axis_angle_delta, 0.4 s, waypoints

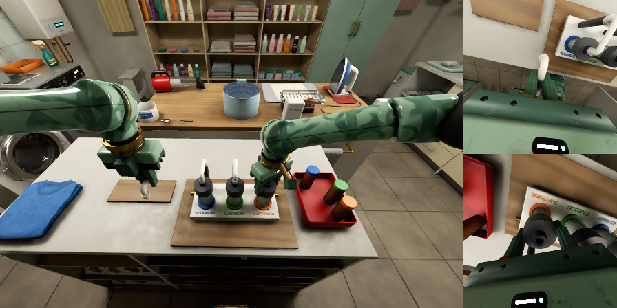R 435 -108 129, 0 0 -100, -51 86 0, 56. L 378 208 238, 1 0 -100, -1 -100 -1, 11. Base. Head 0 45. Camera 124 1 590, 71 0 -71, 1 -100 0

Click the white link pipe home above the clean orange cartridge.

right position: 0.1 -0.1 0.1; rotation: 0.00 0.00 -1.00 53.4; gripper: 4.6
left position: 0.0 0.0 0.0; gripper: 0.0
base: 0.0 0.0 0.0
head: -0.1 0.0
